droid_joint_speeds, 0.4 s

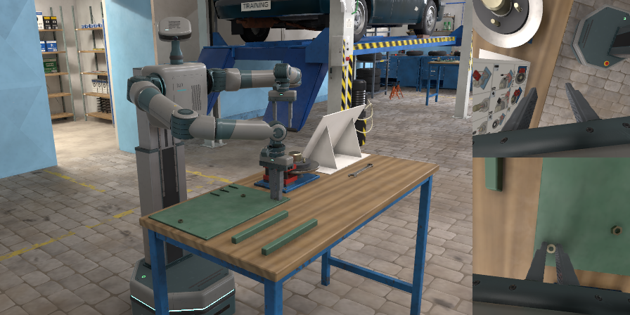R joints 77 19 -86 67 -101 85 -41, 727 -117 12, 0 0 -100, -100 1 0, 18. L joints 84 64 -73 132 96 -100 2, 443 317 190, 0 0 -100, -92 -40 0, 60. Torso joints 741. Base. Camera 1704 -1426 621, -65 72 -27, 75 66 -3

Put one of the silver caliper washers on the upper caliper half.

[0.17, 0.03, 0.06, 0.14, 0.10, 0.18, 0.09, 0.92, 0.00, 0.00, 0.00, 0.00, 0.00, 0.00, 0.00, 0.53, 0.000, 0.000, 0.000, 0.000]
